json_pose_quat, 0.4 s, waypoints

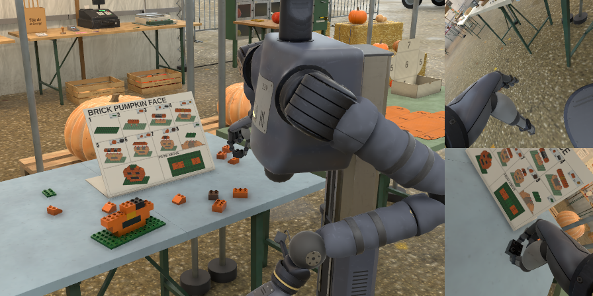R 42 -603 887, 0 0 -100, 82 -57 0, 15, tips 15 25 124, 15 64 125, 7 44 63, -10 41 56, -22 42 51. L 186 249 795, -6 -2 -100, -100 -6 6, 96, tips 15 12 123, 21 -106 124, 4 -106 125, -13 -107 122, -28 -104 102. Base. Camera 416 1112 1523, -17 -93 -34, -98 18 0
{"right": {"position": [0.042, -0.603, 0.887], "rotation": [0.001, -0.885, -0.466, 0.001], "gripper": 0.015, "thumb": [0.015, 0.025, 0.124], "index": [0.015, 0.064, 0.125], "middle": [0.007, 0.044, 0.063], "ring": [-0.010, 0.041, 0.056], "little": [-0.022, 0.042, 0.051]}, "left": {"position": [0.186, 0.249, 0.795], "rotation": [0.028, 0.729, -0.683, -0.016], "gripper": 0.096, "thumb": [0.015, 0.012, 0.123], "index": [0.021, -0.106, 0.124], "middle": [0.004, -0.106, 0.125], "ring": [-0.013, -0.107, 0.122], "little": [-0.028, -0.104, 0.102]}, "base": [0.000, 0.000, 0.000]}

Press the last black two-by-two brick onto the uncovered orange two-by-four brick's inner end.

{"right": {"position": [0.167, -0.604, 0.908], "rotation": [-0.002, -0.906, -0.424, 0.002], "gripper": 0.001, "thumb": [0.019, 0.060, 0.110], "index": [0.022, 0.029, 0.109], "ring": [-0.010, 0.043, 0.056], "little": [-0.021, 0.042, 0.050]}}
